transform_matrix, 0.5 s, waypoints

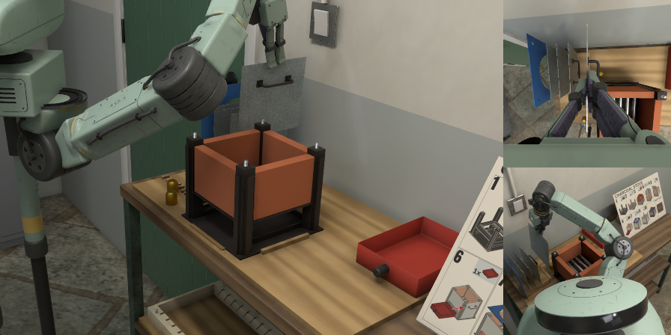R 659 191 327, 21 25 -94, 56 -82 -9, 1. Base. Camera 584 -1081 600, 3 92 -39, 100 -1 4
matrix: 0.798 0.563 0.213 0.659 0.513 -0.821 0.250 0.191 0.316 -0.091 -0.945 0.327; gripper: 0.001
base: 0.000 0.000 0.000

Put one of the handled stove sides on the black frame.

matrix: 0.809 0.539 0.236 0.660 0.463 -0.830 0.311 0.106 0.363 -0.142 -0.921 0.409; gripper: 0.000
